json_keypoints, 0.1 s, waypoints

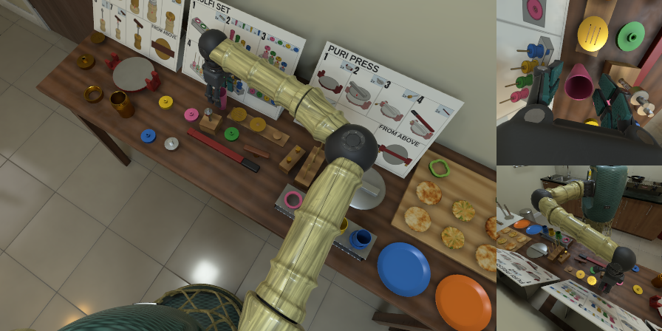R 869 -156 87, 0 1 -100, -84 55 1, 64. Base. Camera 207 -256 1043, 38 1 -93, -1 -100 -1
{"arm": {"points": [869.5, -156.3, 206.9, 904.4, -178.8, 86.6, 833.8, -132.3, 87.1]}, "base": [0.0, 0.0, 0.000]}

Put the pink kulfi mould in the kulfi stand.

{"arm": {"points": [868.9, -157.2, 207.4, 891.9, -172.1, 87.2, 845.3, -140.3, 87.6]}}
